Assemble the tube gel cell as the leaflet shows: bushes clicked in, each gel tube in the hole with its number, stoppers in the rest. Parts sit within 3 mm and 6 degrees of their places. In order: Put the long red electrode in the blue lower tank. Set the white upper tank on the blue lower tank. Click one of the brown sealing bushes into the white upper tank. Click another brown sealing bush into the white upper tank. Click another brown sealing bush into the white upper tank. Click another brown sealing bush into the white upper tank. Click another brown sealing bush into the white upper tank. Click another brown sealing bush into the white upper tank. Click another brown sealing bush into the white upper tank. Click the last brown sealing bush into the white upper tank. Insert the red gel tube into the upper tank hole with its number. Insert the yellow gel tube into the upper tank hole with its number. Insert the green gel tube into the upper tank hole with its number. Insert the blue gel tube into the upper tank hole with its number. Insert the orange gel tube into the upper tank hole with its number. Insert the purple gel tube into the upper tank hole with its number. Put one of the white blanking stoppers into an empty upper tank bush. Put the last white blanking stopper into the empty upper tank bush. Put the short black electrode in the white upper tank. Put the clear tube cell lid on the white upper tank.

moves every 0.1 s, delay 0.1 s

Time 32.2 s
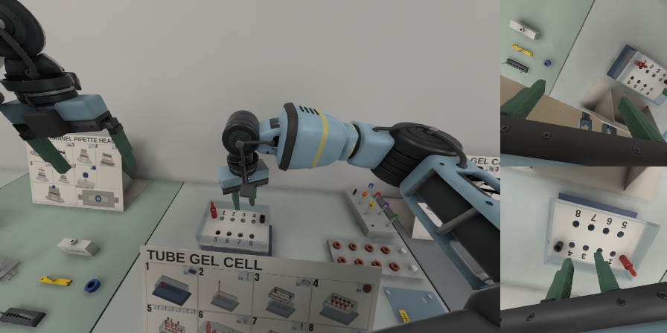C537 R499591325499600500408499462032e573542314 L424550318500600500599500517110e379529266

R563508496499473500500
R563515496499473499500
R561519496499474499500
R558524496500475499500
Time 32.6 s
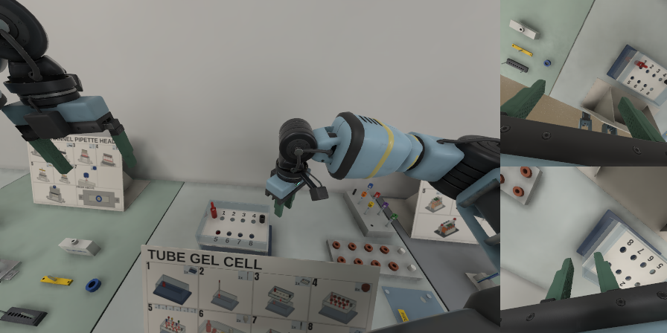C537 R526595324499600500430499429032e598545307 L424551318500600500599500517110e379530266

R556528497500476500500
R554533497499477500500
R551536497500478499500
R549539497500479499500
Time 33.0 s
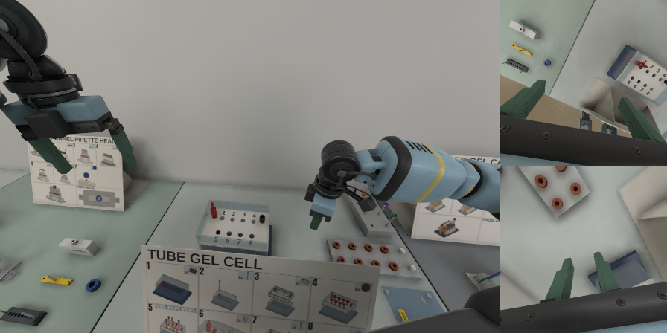C537 R549608323499600500458499409032e619551294 L424551318500600500599500517110e379530266

R548540497500479500500e529507467
R542538497500482500500e522505472
R529531498500488500500
R516521499500493500500
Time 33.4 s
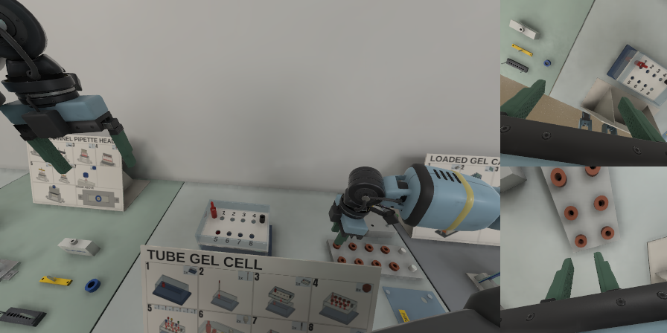C537 R568624321499600500484500401032e631555280 L424550318500600500599500517110e379530266

R506511500
hold
hold
hold
R499506500
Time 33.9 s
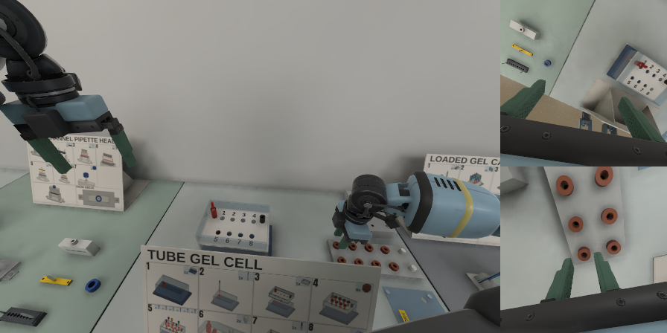C537 R571628321499600500489500401032e633556277 L424551318500600500599500517110e379530266

R499513500
R500516500
R500515499
R500509500
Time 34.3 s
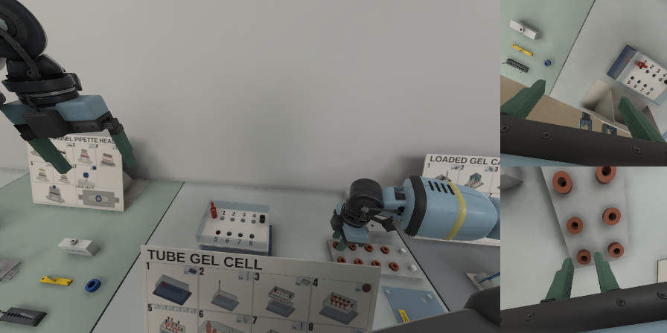C537 R571633321499600500488500401032e632557278 L424551318500600500599500517110e379530266

hold
R500500500
hold
R500500500500500500468
R500500500
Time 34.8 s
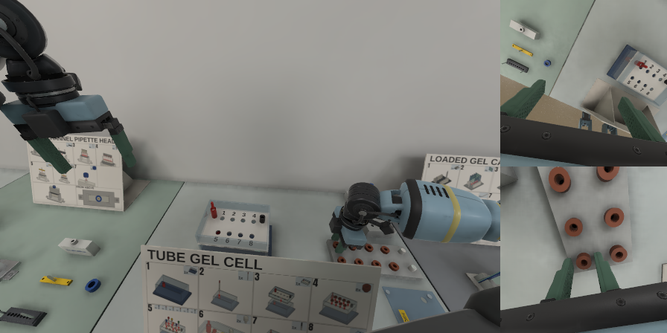C537 R571635321499600500488500401032e632558278 L424551318500600500599500517110e379530266

hold
hold
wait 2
R500498500
R500488500
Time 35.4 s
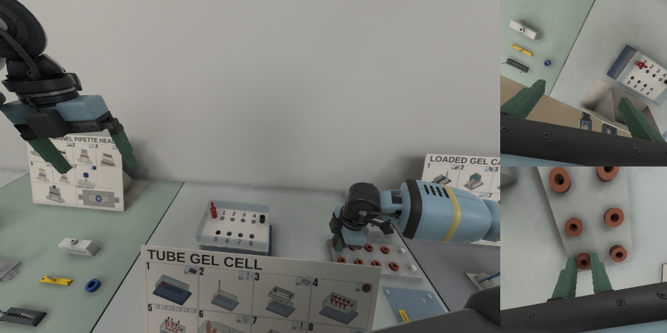C537 R570635321499600500488500401021e632558278 L424551318500600500599500517110e379530266

R499475500
R495463500
R489457501
R475460503e488488518
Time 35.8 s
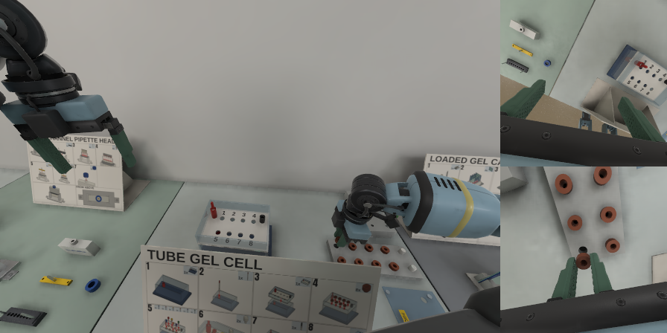C537 R570625321499600500488500401021e633556278 L424551318500600500599500517110e379530266

R459468505e477490531
R449474506e468493538
R444478507e462494539
R443480507e458493538
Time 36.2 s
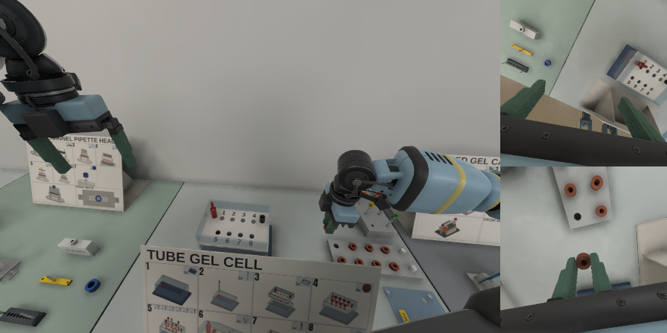C537 R554610323500600500489500401021e624551289 L424550318500600500599500517110e379529266

R444480507501500500500
R444480506
R443479507
R443482506
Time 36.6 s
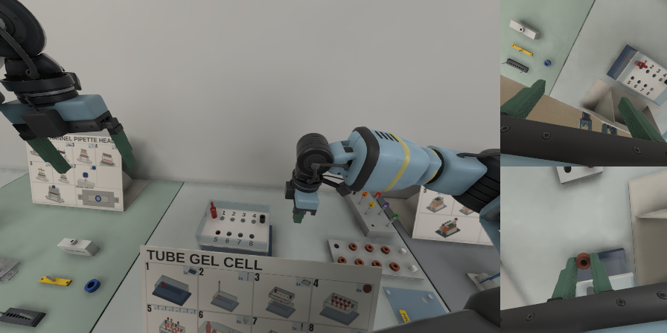C537 R530601325500600500489500401021e605548304 L424550318500600500599500517110e379529266

R445488506
R453506506
R464524505e466508508
R481532503
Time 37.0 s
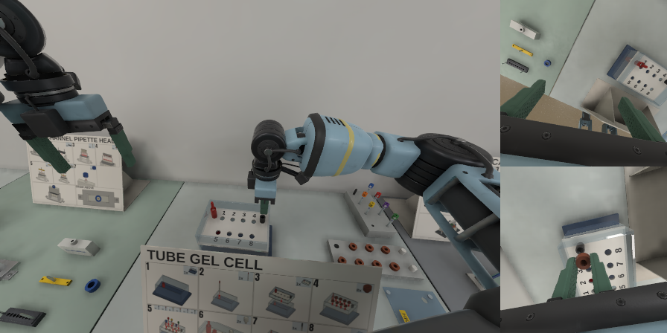C537 R507598328500600500489500401021e584546313 L424550318500600500599500517110e379529266

R494529501
R500520500
hold
hold
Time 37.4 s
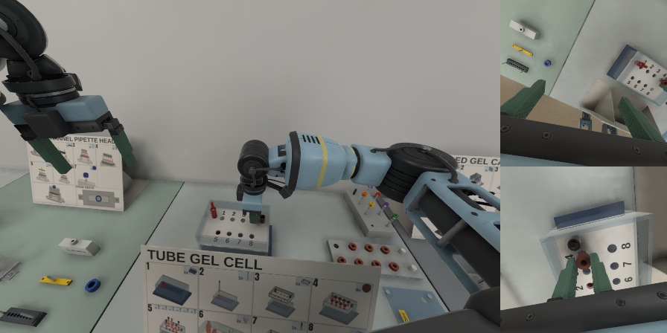C537 R502609328499600500489500401021e578552314 L424551318500600500599500517110e379530266

hold
R500504501
R500508502
R500511501
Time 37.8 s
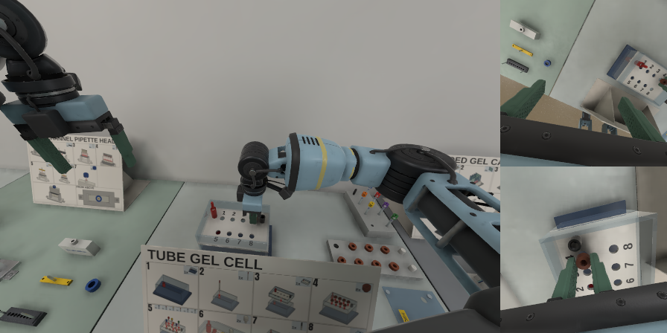C537 R502611329499600500489500401021e578552314 L424551318500600500599500517110e379530266

R500512500
R500513500
R500513500
R500513500
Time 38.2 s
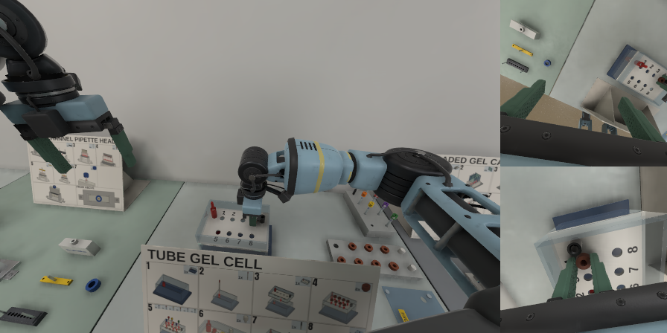C537 R502614330499600500489500401021e578554314 L424551318500600500599500517110e379530266

hold
R501508500
R501503500
R500499500
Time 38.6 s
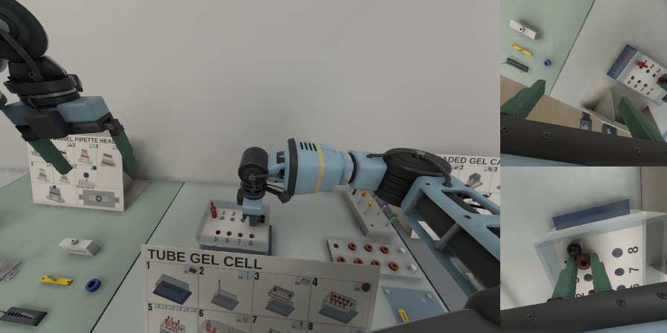C537 R502614329499600500489500401021e578554314 L424551318500600500599500517110e379530266

R500496500
hold
R500497500
hold
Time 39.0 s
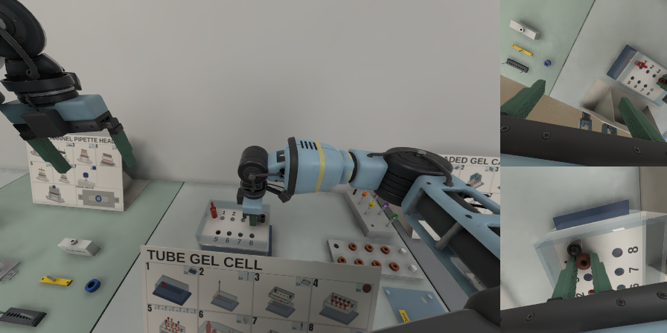C537 R502613329500600500489500401021e578554314 L424550318500600500599500517110e379529266

hold
R500501500
R500504500
hold
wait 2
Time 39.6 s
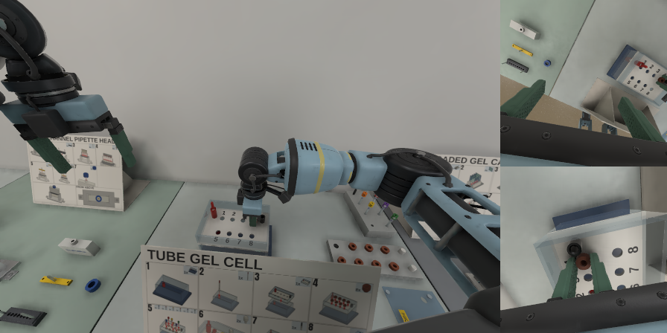C537 R502614329499600500489500401021e578554313 L424551318500600500599500517110e379529266

R500501500500500499511
hold
hold
hold
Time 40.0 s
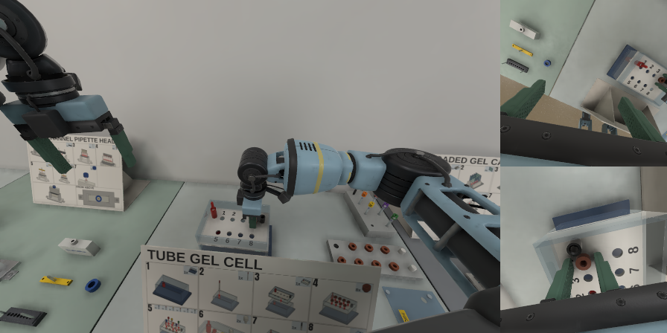C537 R502614329500600500489500401032e578554314 L424551318500600500599500517110e379530266

R500492500
R500479500
R503465499
R509456496
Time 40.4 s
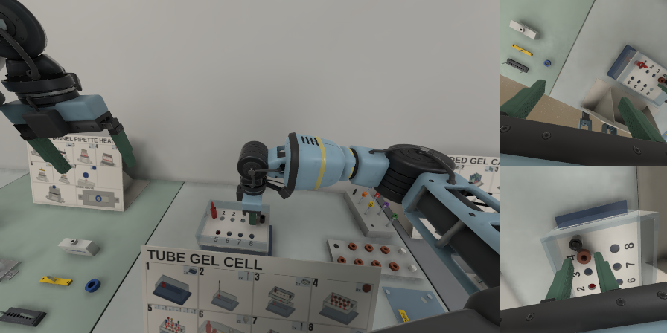C537 R502608329500600500489500401032e578552314 L424551318500600500599500517110e379530266

R522466492
R540490487
R553513484
R557525483e556510478
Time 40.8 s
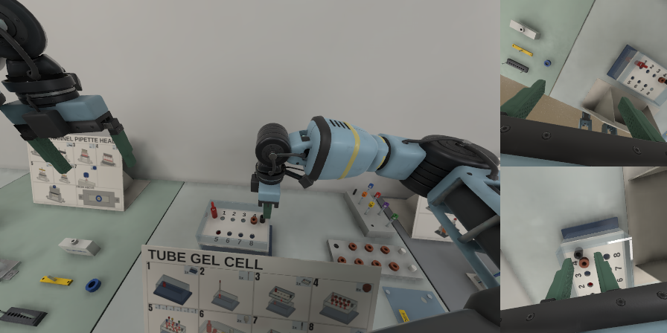C537 R515598325500600501489501401032e588546311 L424551318500600500599500517110e379530266

R556530483
R555531483499500500500
R556531482
R555531482
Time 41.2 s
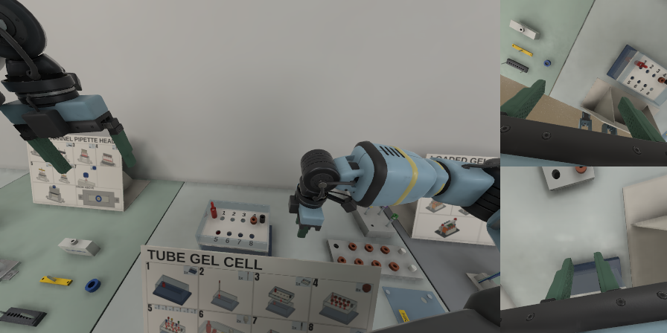C537 R539611318499600500489500401032e611552300 L424551318500600500599500517110e379530266

R555531483
R556531483
R548528485
R534526489
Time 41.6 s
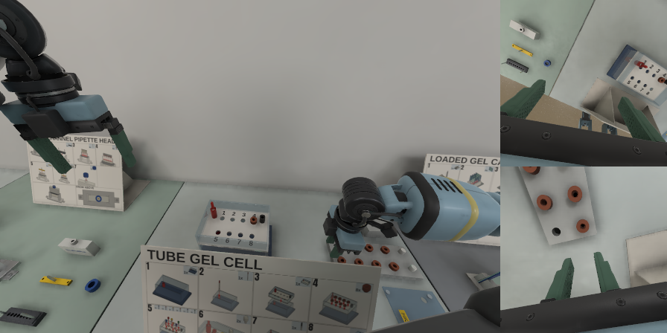C537 R562624311500600500488500401032e630556281 L424551318500600500599500517110e379530266

R519519494
R508509498
hold
hold
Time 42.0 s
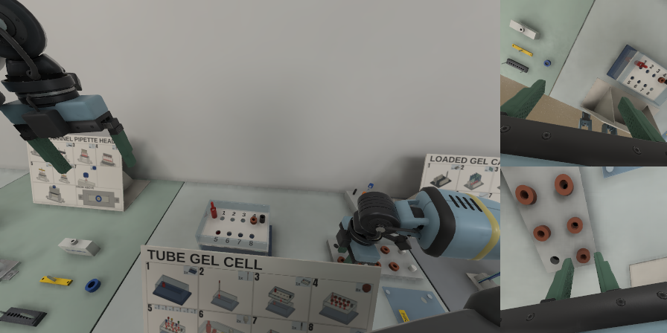C537 R569630309500600500489500401032e636557272 L424551318500600500599500517110e379530266

hold
R500509500
R500517500
R500513500
R500504500
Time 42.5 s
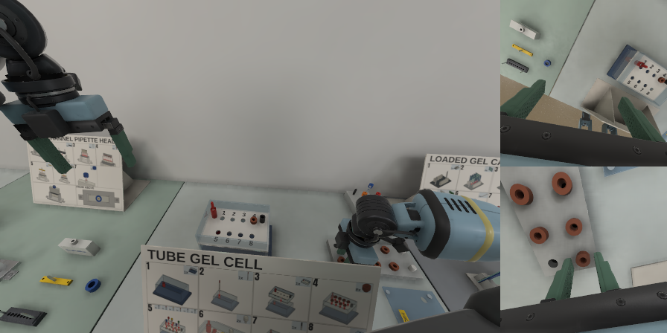C537 R569634309500600500488500401032e635558273 L424551318500600500599500517110e379530266

hold
hold
R500500500500500500468
hold
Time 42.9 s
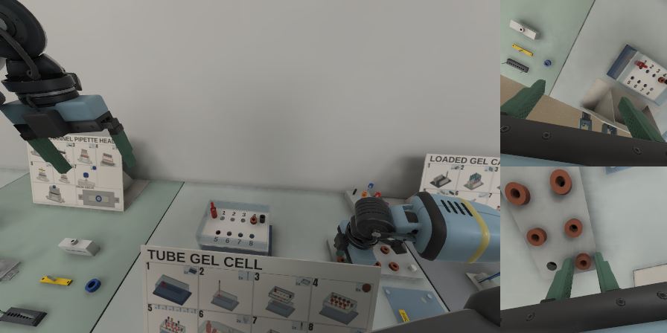C537 R569635309500600500488500401032e635558273 L424551318500600500599500517110e379530266

hold
hold
hold
hold
R500493500e501494500
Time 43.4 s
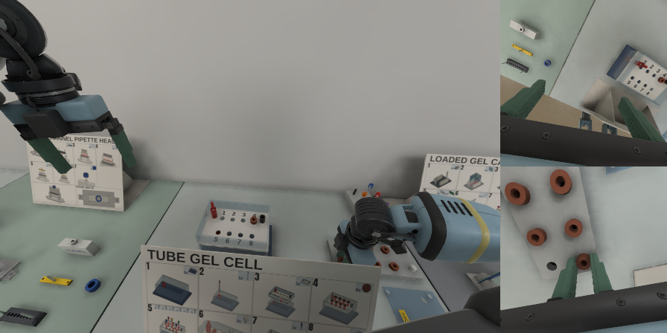C537 R569635309500600500488500401021e635558273 L424551318500600500599500517110e379530266

R500481500
R497469500
R493459501
R482457502
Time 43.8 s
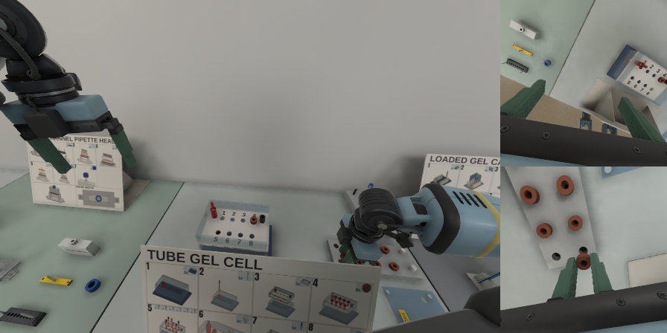C537 R569625309500600501488500401021e636555273 L424551318500600500599500517110e379530266

R466463504
R453472506e470493542
R445477508e462492547
R443479508
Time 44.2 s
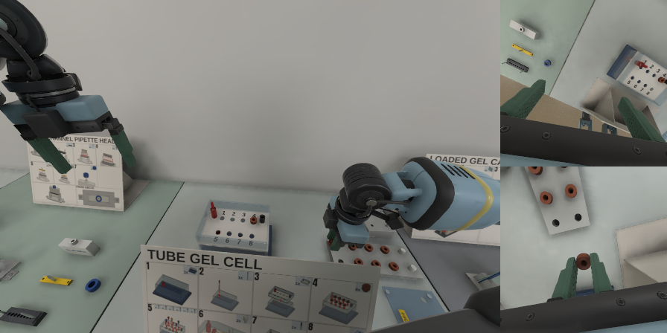C537 R553611311500600500489500401021e629552283 L424551318500600500599500517110e379530266

R443480507
R443480507
R442480506e447489533
R443481507e446488528
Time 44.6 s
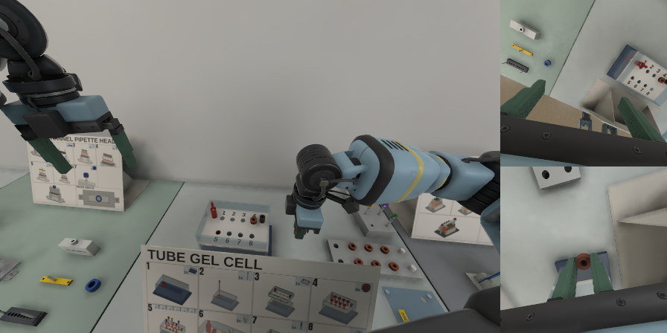C537 R529602313500600500488500401021e608549302 L424551318500600500599500517110e379530266

R443483507e445489523
R449496506
R457515505
R472529504
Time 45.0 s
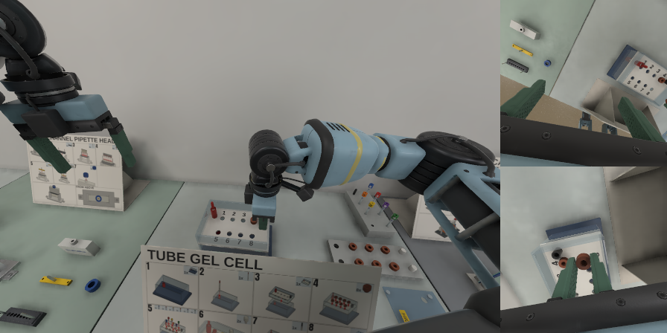C537 R506598316500600499488499401021e586545312 L424550318500600500599500517110e379529266

R487532502
R497525501501500501500
R501512500
hold
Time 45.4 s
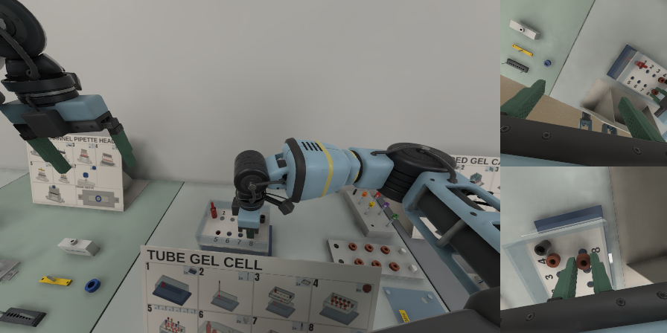C537 R500609316499600500488500401021e578551314 L424550318500600500599500517110e379529266

R500500500
hold
R501503500
R502506501
R502510501
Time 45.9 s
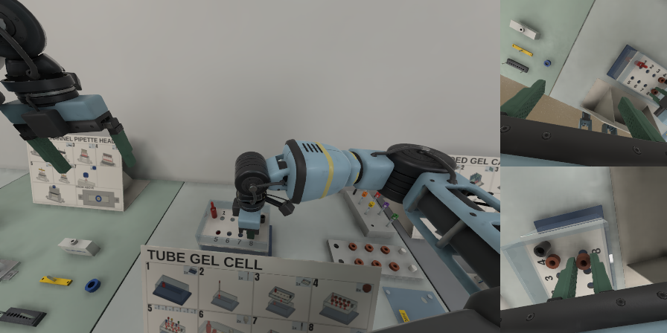C537 R500610316499600500488500401021e578552314 L424551318500600500599500517110e379529266

R501512500
R500513500
R500513500
R500513500
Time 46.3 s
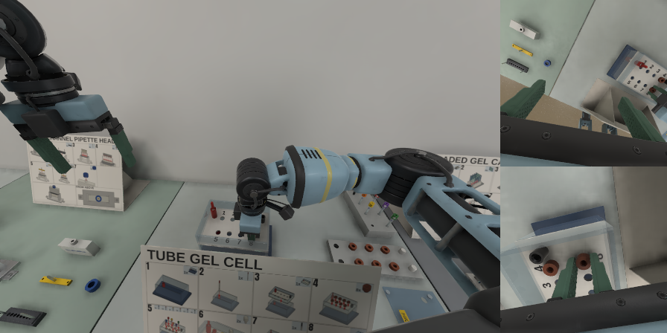C537 R501613317499600500488500401021e579554313 L424550318500600500599500517110e379529266

hold
R501511500
R501505500
R501501500
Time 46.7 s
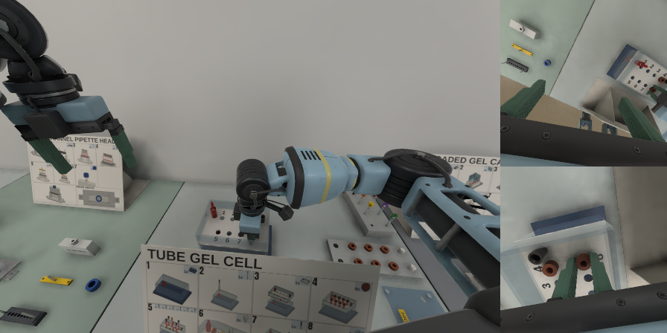C537 R501614317499600500488500401021e579555314 L424551318500600500599500517110e379530266

R500498500
R500496500
hold
R500497500
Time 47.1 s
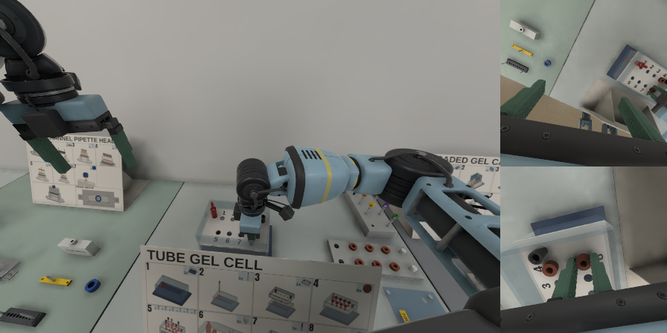C537 R501613316499600500488500401021e579554313 L424550318500600500599500517110e379529266

hold
hold
hold
R500502500
R500505500
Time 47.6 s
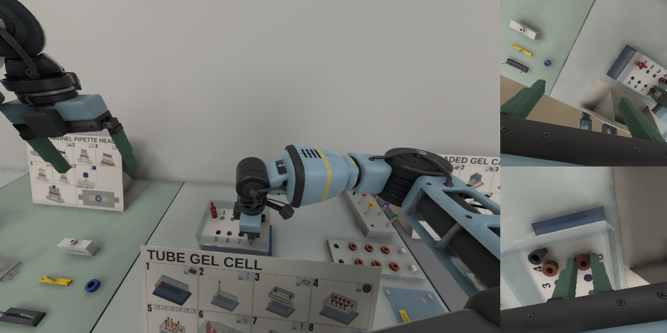C537 R501613317500600500488500401021e579554313 L424550318500600500599500517110e379529266

hold
hold
R500501500500500499500
hold
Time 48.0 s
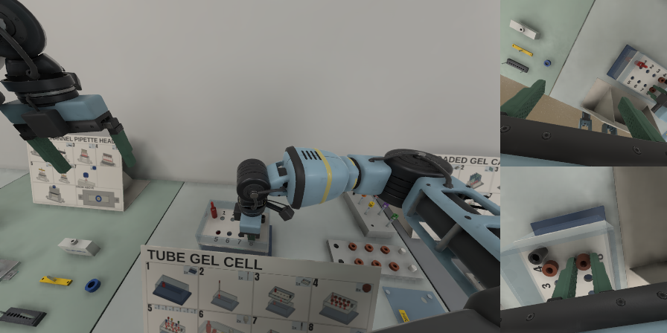C537 R501614317499600500488500401021e579555313 L424550318500600500599500517110e379529266

R500501500500500500511
hold
hold
hold
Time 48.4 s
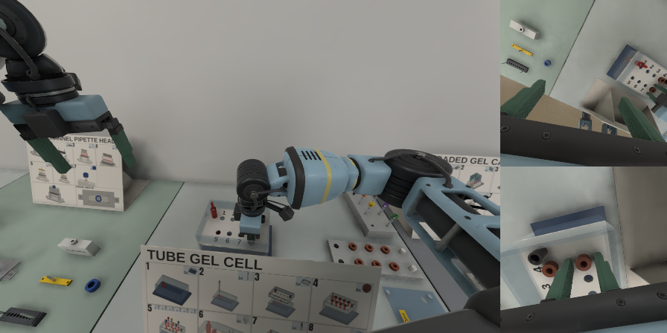C537 R501614317499600500488500401032e579555313 L424551318500600500599500517110e379530266

R500493500
R500480500
R504468500
R513461500e512476498
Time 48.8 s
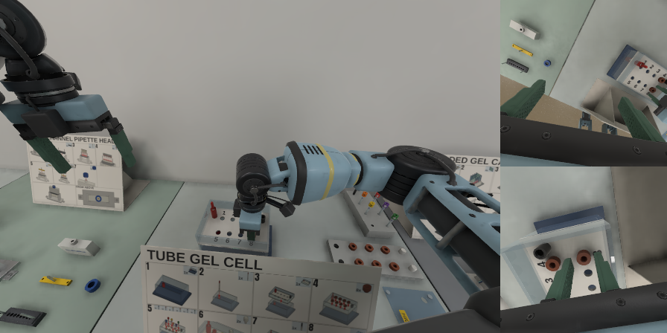C537 R501609317499600500488500401032e579553313 L424550318500600500599500517110e379529266

R528471501
R545493502
R558512502
R562519502
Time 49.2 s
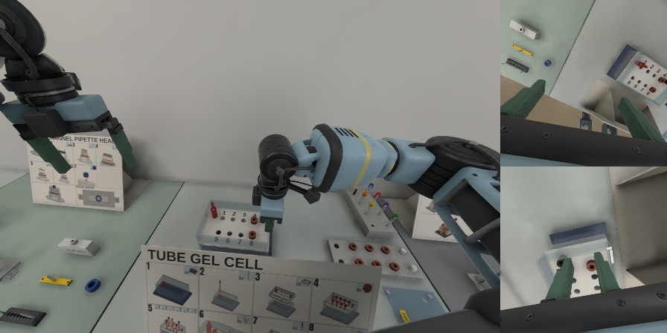C537 R516600317499600501488500401032e590546311 L424550318500600500599500517110e379529266

R560520501
R559520501
R560520501499500499500e547504464
R560519502
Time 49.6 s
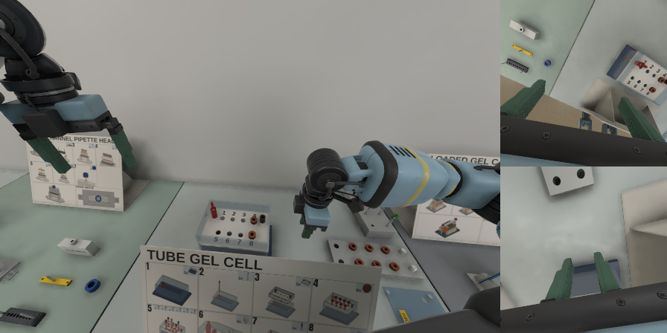C537 R541609318499600501488501401032e614551298 L424550318500600500599500517110e379529266

R560519502
R560520502
R559521502500500500500
R558522502
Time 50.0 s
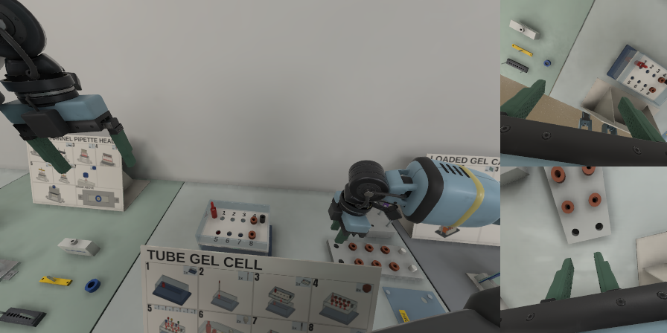C537 R567617319500600500488500401032e631553280 L424550318500600500599500517110e379530266

R546525501
R526529500
R509524500
R502512501
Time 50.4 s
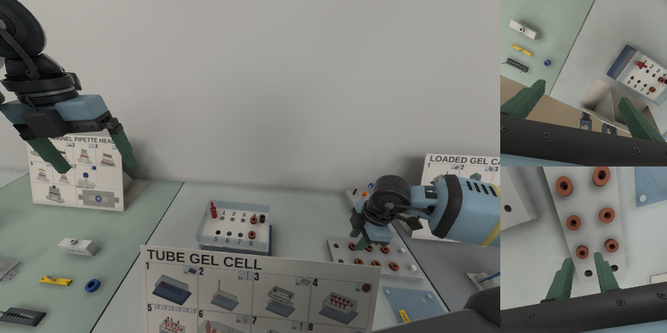C537 R583629319499600500488500401032e638554268 L424550318500600500599500517110e379529266

hold
hold
hold
R499509500
R499517501
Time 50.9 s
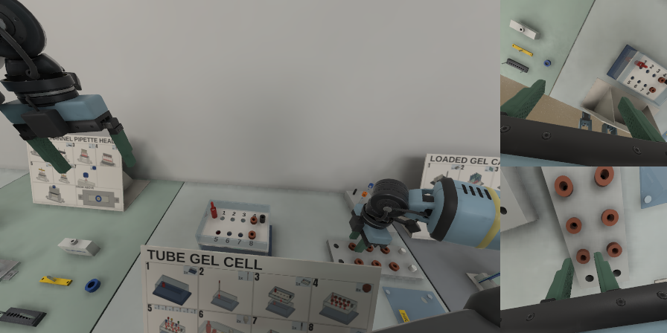C537 R583630320500600500488500401032e638555268 L424550318500600500599500517110e379529266

R500514500
hold
hold
hold
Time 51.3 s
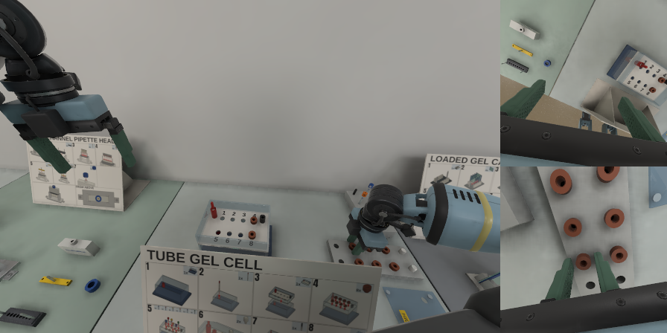C537 R583635320500600500488500401032e638556269 L424550318500600500599500517110e379529266

R500500500500500500468
hold
hold
hold
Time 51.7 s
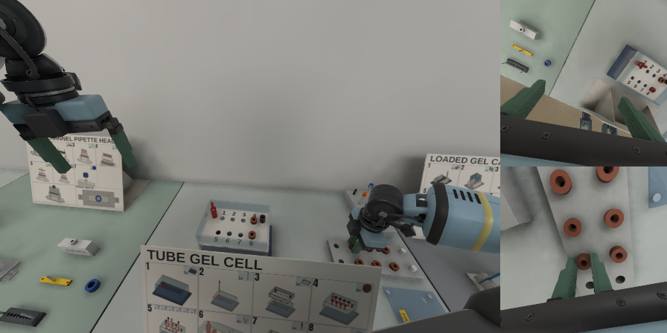C537 R583635320500600500488500401021e638556269 L424550318500600500599500517110e379529266

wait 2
R500497500
R500485500
R496472501e501490499
R479465503
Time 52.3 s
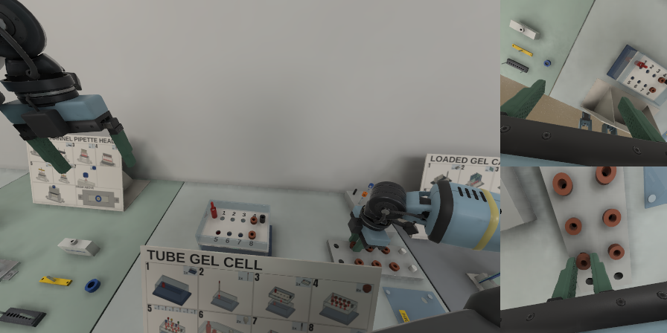C537 R583631320500600500488500401021e638556268 L424550318500600500599500517110e379530266

R460464505
R447466506
R442466507e470493543
R440468507
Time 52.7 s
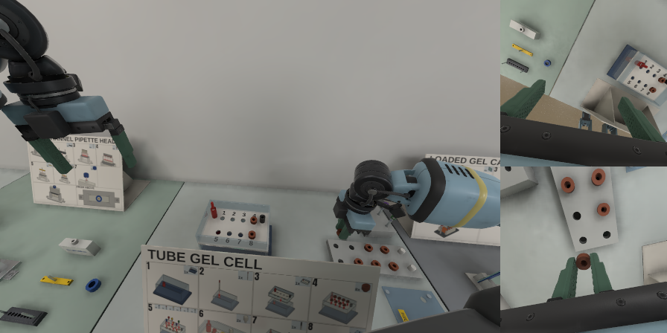C537 R566616322500600500488500401021e633553278 L424551318500600500599500517110e379530266

R440471507
R438474507
R437477508e450490539
R436481508e446489535
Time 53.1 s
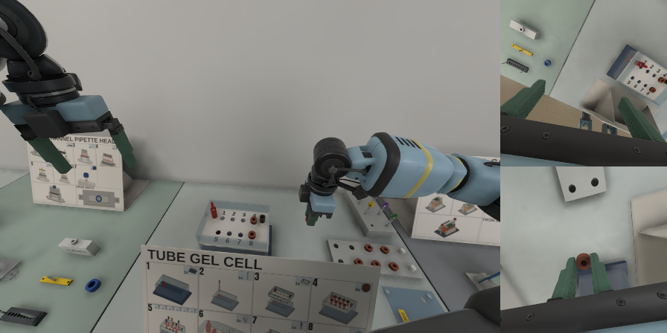C537 R540604325500600500488500401021e616550297 L424551318500600500599500517110e379530266

R435484508e442490531
R435488508501500500500
R436494508
R440505507
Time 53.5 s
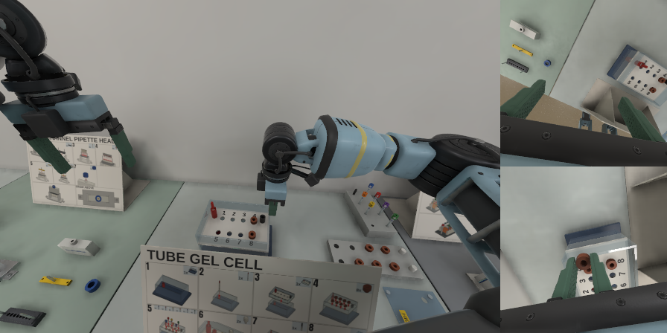C537 R512597328500600500488500401021e591545310 L424550318500600500599500517110e379529266

R449517506
R468529504
R488532503
R499522501
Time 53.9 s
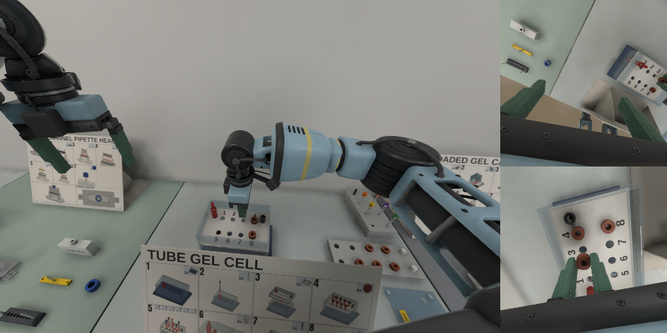C537 R494605329500600499488500401021e570548315 L424550318500600500599500517110e379529266

hold
hold
R500501500
hold
